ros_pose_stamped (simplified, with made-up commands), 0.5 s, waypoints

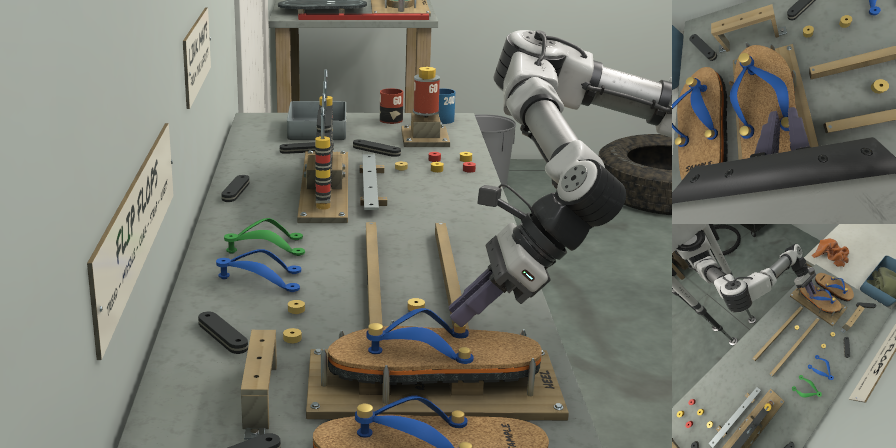R 733 252 92, 68 -6 -73, -9 -100 0, 14. Camera 975 1447 711, -6 -92 -38, -100 7 0
pose: {position: {x: 0.7332, y: 0.2518, z: 0.0923}, orientation: {x: 0.930, y: -0.041, z: 0.364, w: 0.018}}
gripper: {position: 0.0136}

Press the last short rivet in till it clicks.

pose: {position: {x: 0.7330, y: 0.2518, z: 0.0874}, orientation: {x: 0.930, y: -0.041, z: 0.364, w: 0.018}}
gripper: {position: 0.0003}
